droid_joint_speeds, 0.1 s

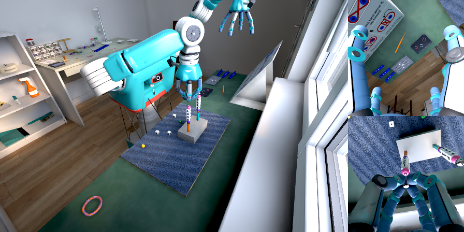R joints 116 64 -70 84 -69 109 -163, 512 -251 217, 0 1 -100, 84 55 1, 8, tips 0 -10 123, 10 0 123, 0 11 123, -11 0 123. L joints 149 35 -117 35 -37 115 -62, 522 162 368, 0 0 -100, 0 -100 0, 126, tips 0 73 123, 73 0 123, 0 -73 123, -73 0 123. Torso joints 202. Base. Camera 767 -691 514, -48 64 -60, 82 57 -5

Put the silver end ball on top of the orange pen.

[-0.15, 0.05, 0.01, 0.11, -0.06, -0.10, -0.18, 1.00, 0.000, 0.000, 0.000, 0.000, 0.000, 0.000, 0.000, 0.000, 0.000, 0.000, 0.000, 0.000, -0.01, -0.02, 0.00, -0.03, 0.00, 0.01, -0.01, 0.00, 0.000, 0.000, 0.000, 0.000, 0.000, 0.000, 0.000, 0.000, 0.000, 0.000, 0.000, 0.000, 0.000, 0.000, 0.000, 0.00]
